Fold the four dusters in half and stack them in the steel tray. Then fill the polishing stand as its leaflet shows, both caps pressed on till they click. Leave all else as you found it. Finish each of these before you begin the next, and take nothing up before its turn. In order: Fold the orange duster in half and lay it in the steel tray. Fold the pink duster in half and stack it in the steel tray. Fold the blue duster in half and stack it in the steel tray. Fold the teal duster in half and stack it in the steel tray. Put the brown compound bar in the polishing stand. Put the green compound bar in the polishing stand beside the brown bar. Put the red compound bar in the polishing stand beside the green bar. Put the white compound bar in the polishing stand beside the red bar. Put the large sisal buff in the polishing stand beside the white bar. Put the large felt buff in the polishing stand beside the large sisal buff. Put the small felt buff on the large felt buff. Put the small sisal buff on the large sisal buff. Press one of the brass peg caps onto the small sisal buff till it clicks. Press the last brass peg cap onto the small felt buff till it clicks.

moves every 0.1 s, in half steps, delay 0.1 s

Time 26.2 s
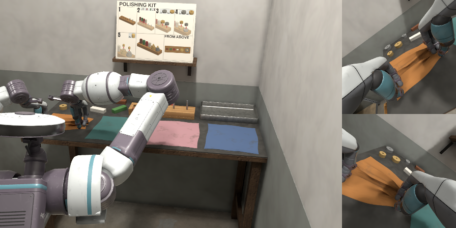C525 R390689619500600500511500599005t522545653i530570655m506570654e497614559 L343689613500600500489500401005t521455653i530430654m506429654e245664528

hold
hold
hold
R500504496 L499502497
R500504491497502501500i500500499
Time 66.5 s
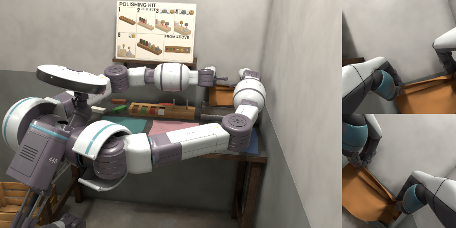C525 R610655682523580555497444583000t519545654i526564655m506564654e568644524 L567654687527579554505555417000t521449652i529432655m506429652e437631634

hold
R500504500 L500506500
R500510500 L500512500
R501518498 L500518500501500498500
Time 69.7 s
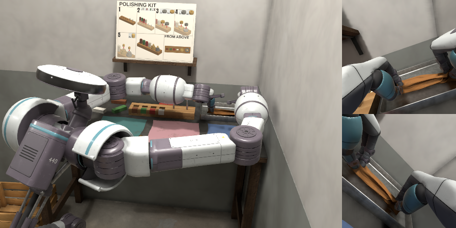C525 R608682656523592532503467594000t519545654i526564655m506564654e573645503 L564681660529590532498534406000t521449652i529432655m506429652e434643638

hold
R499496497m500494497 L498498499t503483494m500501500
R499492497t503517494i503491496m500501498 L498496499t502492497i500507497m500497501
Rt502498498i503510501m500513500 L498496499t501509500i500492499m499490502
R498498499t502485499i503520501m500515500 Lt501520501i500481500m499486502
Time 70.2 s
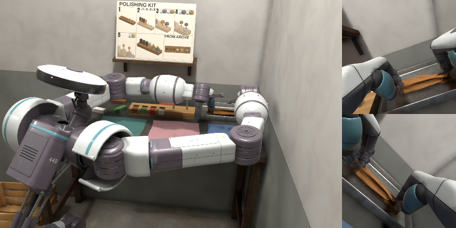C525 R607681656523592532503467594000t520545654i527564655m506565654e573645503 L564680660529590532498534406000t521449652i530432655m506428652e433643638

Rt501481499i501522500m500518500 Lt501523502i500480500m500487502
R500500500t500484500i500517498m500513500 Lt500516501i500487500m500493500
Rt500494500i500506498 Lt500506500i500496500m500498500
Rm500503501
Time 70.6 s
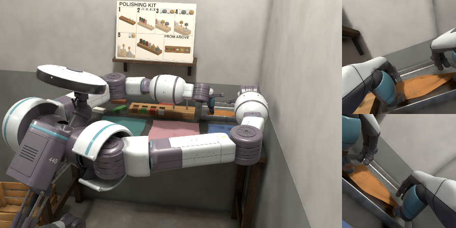C525 R607681656523592532503467594035t521530653i530586655m506584654e573645503 L563680660528590532498534406036t522470653i530413654m506413655e433643639

Ri500499501
hold
hold
hold
R501494498 L501496498497500501500
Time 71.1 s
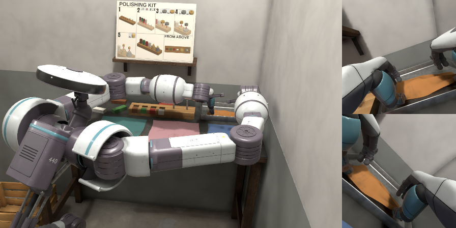C525 R607681656523592532503467594038t522529653i530587655m506587655e573645503 L563680660528590532498534406038t522471653i530413655m506413654e433643639

R500488496498502499500e501502503 L500490496
R499482493496502500500e499496497 L499482493496502500500
R497478492493502501500e499488506 L500478491493502501500
R499468493491502500500 L499472493490502502500
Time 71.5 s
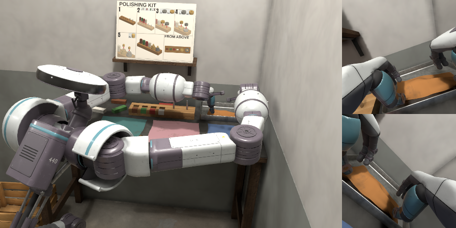C525 R607678654523593530504469595038t522529653i530587655m506587655e573644503 L563678659528591529498531405038t522471653i530413655m506413654e433642638

R500464496488502501500 L501466494487504503500
R500464496483504502500 L500466496483504502500
R499464497479504502500 L499466497479506502500
R498464499477504502500 L500464500477506502500e496480500
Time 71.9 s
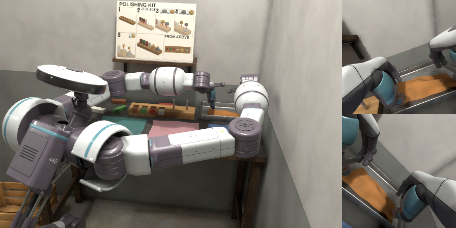C525 R607671653522596519507479597038t522529653i530587655m506587655e572639506 L563671657527595518495520402038t522471653i530413655m506413654e433639638

R498464499479504502500 L499464502479506501500
R498466499481504502500 L499464502481504502500
R500470500482504500500 L501470503483504502500
R502478501487504500500 L501478503488504501500
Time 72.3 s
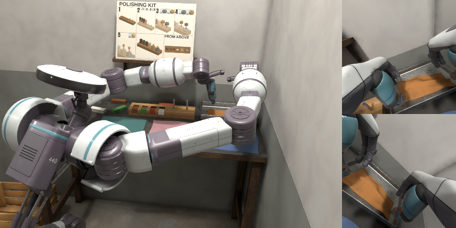C525 R607663652521598504510494599038t522529653i530587655m506587655e569632515 L563663657526597502491505401038t522471653i530413655m506413654e433636638

R499486502490502502500 L499486502491502500500
R500492500
hold
L501500498
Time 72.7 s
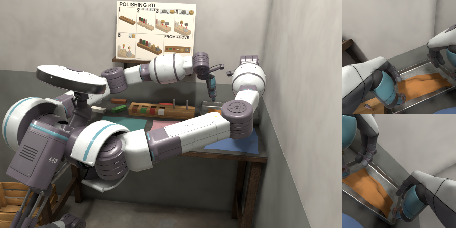C525 R607660652520598498511500599038t522529653i530587655m506587655e567628520 L563660657526597497489499401038t522471653i530413655m506413654e433635637

hold
R499500502t500501501i500496500m500498500 L501500503i500502500m500502500
R502504505t500504501i500493500m500494500 L501504507t500496500i500505500m500505500
R506508510t500508500i500490500m500491500 L503508513501502503500t500492500i500509500m500508500
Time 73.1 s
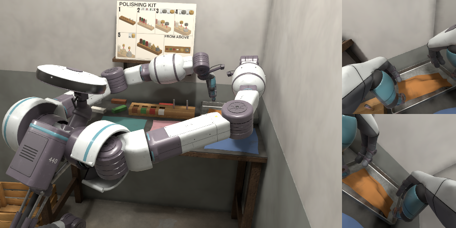C525 R607660652521598498511499599036t522529653i530585655m506586655e567628519 L563660657526597497489500401037t522471653i530414655m506414654e433635637

R508512515497502501500t500511500i500489500m500489500 L504514522500502504500t500489500i500510500m500510500
R511516519t500512500m500489500 L506520528500500504500t500490500i500511500m500511500
R510520523499500502500t500510500i500494500m500494500 L505526534502500505500t500491500i500506500m500505500
R513524523499500502500t500504499i500497499m500496499 L507528535503500508500t499498501i500505500m500505500e510492489
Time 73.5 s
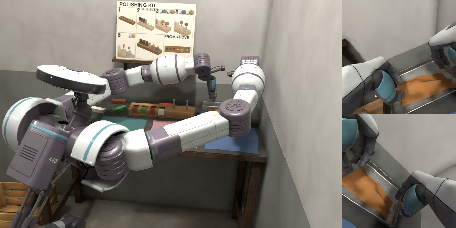C525 R609663655520598497512501599012t522541654i530573655m506573655e566628524 L564664662523597497489499401013t522460653i530426655m506426655e435636636

R514528521497500501500t500502499i500497499m500498499 L508530533503500508500t499498500e511480488
R511530519497500501500t500501500i500499500m500499500 L506530528502500505500t500501500m500501500e512488490
R509528518499500502500 L504532527502500505500t501494498i500505498m500502499
R507528517499500502500 L503534524502500505500t500499500i500501500m500501500
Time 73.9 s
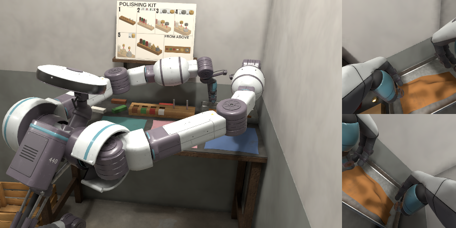C525 R611669660518598495512503599006t522545653i530570655m506571654e564631530 L565671669517599498488500401008t521457653i530429655m506429655e438634634

R509534514497502501500 L503538520502500505500t500498500i500502500m500501500
R508534511496502500500 L502540517t500493498i500505499m500503499
R504532509496500500500e494518517 L503538513t500499500i500499500m500499500
R504528506497500501500 L499532511
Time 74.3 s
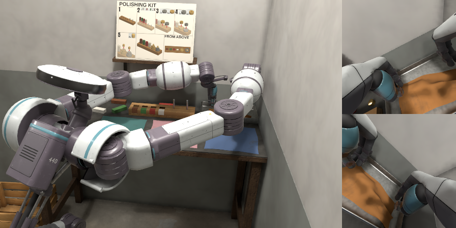C525 R613676662517598493512505599005t522545653i530570655m506571655e562633535 L566679673514599499488500401000t522452652i530434654m506431654e440638633

R502524505497500501500 L500524504
R503514504 L501518503t500502501
L502510501
hold
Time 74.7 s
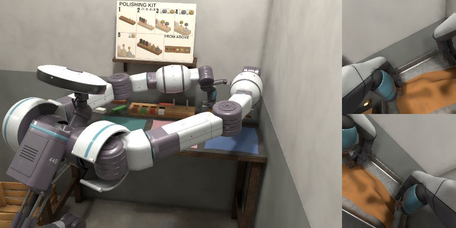C525 R613681663517598491512507599005t522545653i530570655m506571655e562636538 L566684674514599499488500401005t521455653i530430655m506429654e440641633

hold
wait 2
L499502502
L498506499
L498510499
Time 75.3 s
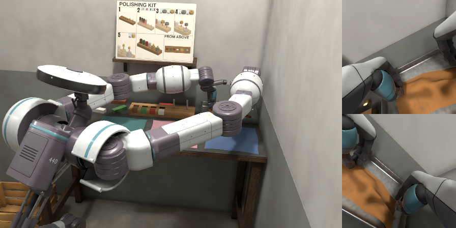C525 R613681663517598491512507599005t522545653i530570655m506571655e562636538 L566685674514599499488501401005t521455653i530430655m506429654e440642633

L500510500
L500510500
L500512500499498502500
L498512499
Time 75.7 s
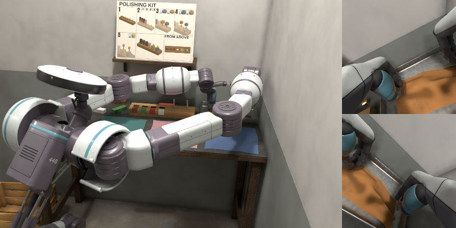C525 R613680663517598491512507599005t522545653i530570655m506571655e562636538 L566687674514599499488500401005t521455653i530430655m506429654e440643634

L498510499
L499508502e497498501
L500508500
L500500500
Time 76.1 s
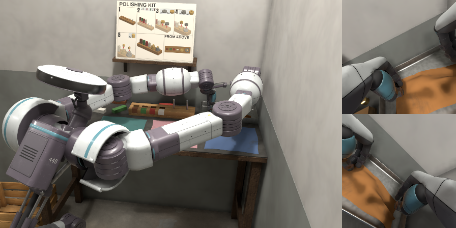C525 R613680663517598491512507599005t522545653i530570655m506571655e562636538 L566688674514599499489500401005t521455653i530430655m506430654e440643634

hold
hold
hold
hold
hold
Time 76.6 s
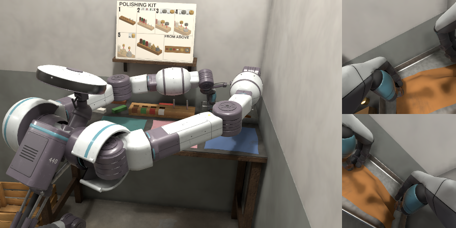C525 R613680663517598491512507599005t522545653i530570655m506571655e562636538 L566688674513599499489500401005t522455653i530430655m506429654e440643634

L502502496
L501502494501502498500
L500502491
L498502490
L500502487m500500501
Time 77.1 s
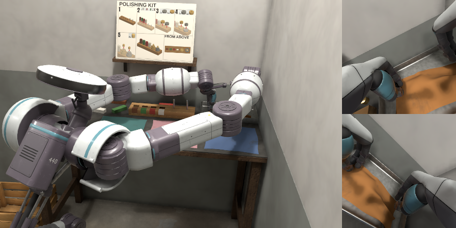C525 R613680663517598491512507599005t522545653i530570655m506571655e562636538 L566688673514599499488501401005t522455653i530430655m506429654e439643634

L499502484
L498502481
L498504483m500499501
L498504483
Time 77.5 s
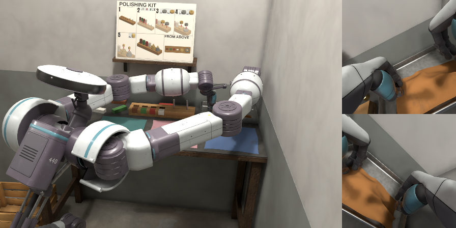C525 R613680663517598491512507599005t522545653i530570655m506571655e562636538 L565688670514599499488501401005t522455653i530430655m506430655e439643635

L498504481
L499504484
L498504486
L499504488m500499500
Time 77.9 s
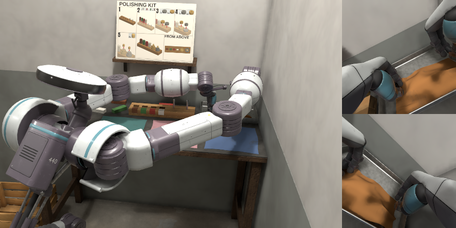C525 R613680663517598491512507599005t522545653i530570655m506571655e562636538 L565688666514599499488501401005t522455653i530430655m506430655e438644635

L499504493
L500504496
Lm500499500
hold
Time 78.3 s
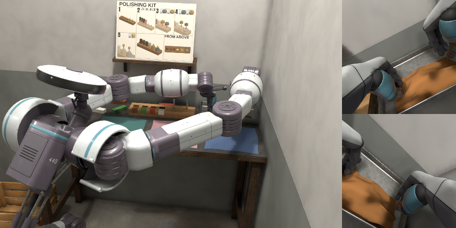C525 R613680663517598491512507599005t522545653i530570655m506571655e562636538 L565688664514599499488501401005t522455653i530430655m506429654e438644635

hold
L500494500497500501500
L499486502496500500500
L501482503496500500500
L500480504496500500500
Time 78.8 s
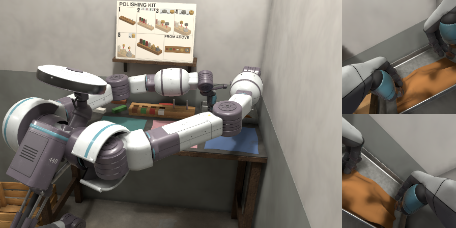C525 R613681663517598491512507599005t522545653i530570655m506571655e562636538 L565686664514599497488499401005t522455653i530430655m506429654e438643635

L501480503496500500500m500501500
L499482502
L499488502497500501500
hold
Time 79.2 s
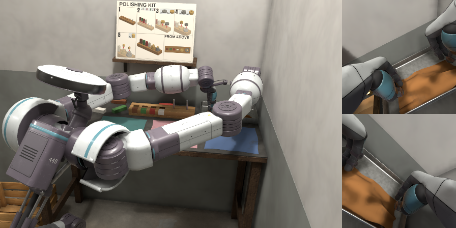C525 R613680663517598491512507599005t522545653i530570655m506571655e562636538 L565683665514599495488496401005t522455653i530430655m506429654e438642635

hold
hold
R500502500 L502500505
R500504500 L503500511
R500508500 L503500515
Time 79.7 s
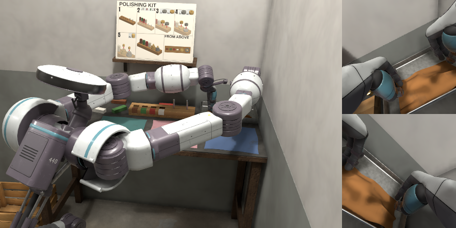C525 R613681663517598491512507599005t522545653i530570655m506571655e562636538 L565682665513599494488495401005t522455653i530430655m506430654e439641634

R499510502 L503502520
R499512502 L504502522
R499516502 L505504521
R500518500 L502508517
